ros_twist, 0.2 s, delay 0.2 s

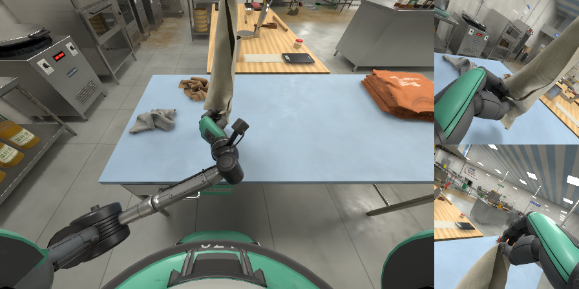R 540 -18 1298, 52 -40 -76, 46 -61 64, 0, tips 17 46 121, 21 57 125, 4 55 124, -13 53 122, -27 56 109. L 492 -13 994, 89 -37 -27, -41 -90 -13, 0, tips 16 -42 123, 21 -55 125, 4 -50 125, -13 -48 122, -28 -51 109. Base. Head 0 48. Camera 117 0 1324, 60 0 -80, 0 -100 0

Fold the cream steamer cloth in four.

right_twist: {linear: {x: 0.005, y: -0.025, z: -0.015}, angular: {x: 0.00, y: 0.00, z: 0.08}}
right_gripper: {position: 0.000}
right_thumb: {thumb_x: 0.000, thumb_y: 0.000, thumb_z: 0.000}
right_index: {index_x: 0.000, index_y: 0.000, index_z: 0.000}
right_middle: {middle_x: 0.000, middle_y: 0.000, middle_z: 0.000}
right_ring: {ring_x: 0.000, ring_y: 0.000, ring_z: 0.000}
right_little: {little_x: 0.000, little_y: 0.000, little_z: 0.000}
left_twist: {linear: {x: -0.030, y: 0.053, z: 0.022}, angular: {x: 0.27, y: 0.01, z: -0.35}}
left_gripper: {position: 0.000}
left_thumb: {thumb_x: 0.000, thumb_y: 0.000, thumb_z: 0.000}
left_index: {index_x: 0.000, index_y: 0.000, index_z: 0.000}
left_middle: {middle_x: 0.000, middle_y: 0.000, middle_z: 0.000}
left_ring: {ring_x: 0.000, ring_y: 0.000, ring_z: 0.000}
left_little: {little_x: 0.000, little_y: 0.000, little_z: 0.000}
cmd_vel: {linear: {x: 0.000, y: 0.000}, angular: {z: 0.00}}
head: {pan: 0.00, tilt: 0.00}
